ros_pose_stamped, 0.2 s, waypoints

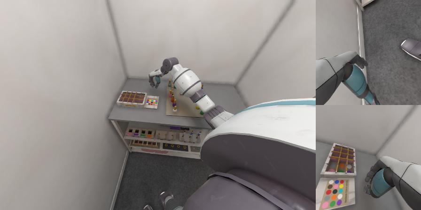R 731 -395 974, 0 4 -100, 93 36 2, 12, tips 21 42 153, 30 74 155, 6 74 154. L 78 366 272, -48 25 -84, -86 9 51, 119, tips 22 14 152, 30 -130 154, 6 -130 154. Base. Head -32 49. Camera 103 -41 1540, 56 -35 -75, -52 -85 0
right_pose: {position: {x: 0.7313, y: -0.3950, z: 0.9741}, orientation: {x: -0.565, y: -0.825, z: -0.017, w: 0.009}}
right_gripper: {position: 0.0122}
right_thumb: {thumb_x: 0.0212, thumb_y: 0.0417, thumb_z: 0.1533}
right_index: {index_x: 0.0297, index_y: 0.0742, index_z: 0.1546}
right_middle: {middle_x: 0.0062, middle_y: 0.0743, middle_z: 0.1539}
left_pose: {position: {x: 0.0784, y: 0.3658, z: 0.2721}, orientation: {x: 0.622, y: -0.732, z: -0.258, w: 0.106}}
left_gripper: {position: 0.1190}
left_thumb: {thumb_x: 0.0215, thumb_y: 0.0136, thumb_z: 0.1519}
left_index: {index_x: 0.0299, index_y: -0.1297, index_z: 0.1536}
left_middle: {middle_x: 0.0058, middle_y: -0.1302, middle_z: 0.1545}
base: {forward: 0.0000, left: 0.0000, turn_left: 0.000}
head: {pan: -0.550, tilt: 0.848}

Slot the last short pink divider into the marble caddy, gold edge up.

right_pose: {position: {x: 0.7088, y: -0.4471, z: 0.9749}, orientation: {x: -0.634, y: -0.773, z: -0.013, w: 0.007}}
right_gripper: {position: 0.0126}
right_thumb: {thumb_x: 0.0214, thumb_y: 0.0418, thumb_z: 0.1532}
right_index: {index_x: 0.0296, index_y: 0.0736, index_z: 0.1546}
right_middle: {middle_x: 0.0062, middle_y: 0.0744, middle_z: 0.1539}
left_pose: {position: {x: 0.0779, y: 0.3656, z: 0.2720}, orientation: {x: 0.622, y: -0.732, z: -0.259, w: 0.106}}
left_index: {index_x: 0.0299, index_y: -0.1296, index_z: 0.1536}
left_middle: {middle_x: 0.0058, middle_y: -0.1301, middle_z: 0.1545}
base: {forward: -0.0001, left: -0.0001, turn_left: 0.000}
head: {pan: -0.549, tilt: 0.848}
